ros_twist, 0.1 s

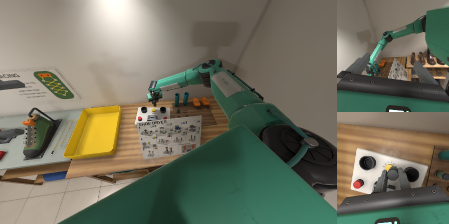R 745 -224 171, 29 -2 -96, -6 -100 0, 27. L 431 204 662, -10 -99 -11, -92 13 -37, 110. Base. Head -27 52. Camera 123 -33 858, 55 -28 -79, -46 -89 0

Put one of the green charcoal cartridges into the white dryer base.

right_twist: {linear: {x: 0.086, y: 0.213, z: -0.037}, angular: {x: -0.01, y: 0.02, z: 0.08}}
right_gripper: {position: 0.023}
left_twist: {linear: {x: 0.000, y: 0.004, z: -0.001}, angular: {x: 0.00, y: 0.00, z: 0.00}}
left_gripper: {position: 0.110}
cmd_vel: {linear: {x: 0.000, y: 0.000}, angular: {z: 0.00}}
head: {pan: 0.00, tilt: 0.00}
